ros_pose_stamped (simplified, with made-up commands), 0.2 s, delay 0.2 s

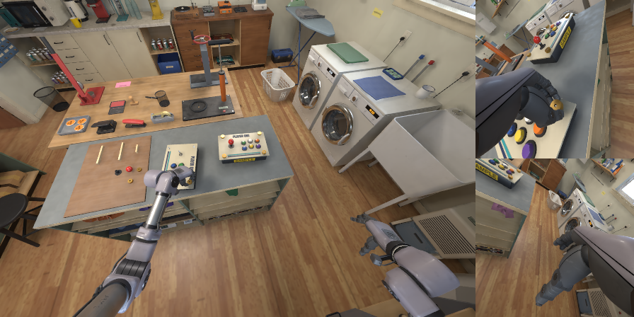R 398 -420 193, 0 0 -100, 100 0 0, 96, tips 15 -12 123, 26 105 124, 5 106 125, -16 106 122, -40 102 103. L 523 338 74, -1 1 -100, -92 40 1, 17, tips 16 -31 124, 22 -63 125, 5 -63 124, -12 -43 56, -28 -40 51. Base. Head 11 57. Camera 228 14 855, 53 11 -84, 20 -98 0
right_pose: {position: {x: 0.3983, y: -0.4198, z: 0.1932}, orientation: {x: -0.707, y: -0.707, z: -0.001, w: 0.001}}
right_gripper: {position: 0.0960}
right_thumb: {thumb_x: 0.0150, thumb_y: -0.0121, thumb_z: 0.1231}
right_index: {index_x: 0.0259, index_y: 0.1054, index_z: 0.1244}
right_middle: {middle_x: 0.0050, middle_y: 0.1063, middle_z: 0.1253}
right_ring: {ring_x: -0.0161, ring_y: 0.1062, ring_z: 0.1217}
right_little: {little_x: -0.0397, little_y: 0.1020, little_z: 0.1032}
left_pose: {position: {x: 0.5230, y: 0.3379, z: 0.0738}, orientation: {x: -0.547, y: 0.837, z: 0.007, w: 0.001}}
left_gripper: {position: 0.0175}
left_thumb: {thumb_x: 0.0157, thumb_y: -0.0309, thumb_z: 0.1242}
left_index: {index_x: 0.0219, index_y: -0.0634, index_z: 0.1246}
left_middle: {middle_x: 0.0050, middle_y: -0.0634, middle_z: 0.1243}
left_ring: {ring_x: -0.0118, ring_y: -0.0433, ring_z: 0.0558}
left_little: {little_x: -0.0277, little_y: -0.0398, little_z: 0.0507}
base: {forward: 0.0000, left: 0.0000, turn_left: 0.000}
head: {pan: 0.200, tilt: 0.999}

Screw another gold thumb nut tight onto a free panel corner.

right_pose: {position: {x: 0.3984, y: -0.4205, z: 0.1937}, orientation: {x: -0.707, y: -0.707, z: 0.000, w: 0.000}}
left_pose: {position: {x: 0.5242, y: 0.3372, z: 0.0731}, orientation: {x: -0.134, y: 0.991, z: 0.004, w: -0.001}}
left_gripper: {position: 0.0025}
left_thumb: {thumb_x: 0.0180, thumb_y: -0.0570, thumb_z: 0.1141}
left_index: {index_x: 0.0210, index_y: -0.0512, index_z: 0.1206}
left_middle: {middle_x: 0.0050, middle_y: -0.0512, middle_z: 0.1192}
left_ring: {ring_x: -0.0117, ring_y: -0.0434, ring_z: 0.0558}
left_little: {little_x: -0.0275, little_y: -0.0398, little_z: 0.0506}
head: {pan: 0.197, tilt: 1.000}
